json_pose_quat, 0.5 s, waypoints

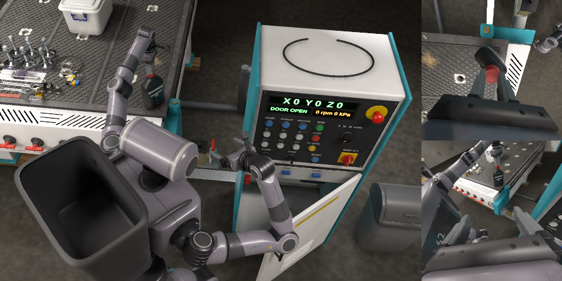R 327 -53 1143, 7 87 -49, 100 -6 2, 94. L 463 629 959, 0 0 -100, -78 -63 0, 27. Camera -284 -657 2263, 42 46 -78, 77 -64 3
{"right": {"position": [0.327, -0.053, 1.143], "rotation": [0.339, -0.625, -0.595, -0.375], "gripper": 0.094}, "left": {"position": [0.463, 0.629, 0.959], "rotation": [0.001, -0.903, 0.431, -0.002], "gripper": 0.027}}

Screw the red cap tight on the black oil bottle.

{"right": {"position": [0.329, -0.051, 1.143], "rotation": [0.338, -0.625, -0.595, -0.374]}, "left": {"position": [0.462, 0.632, 0.943], "rotation": [-0.005, -0.779, 0.627, 0.007]}}
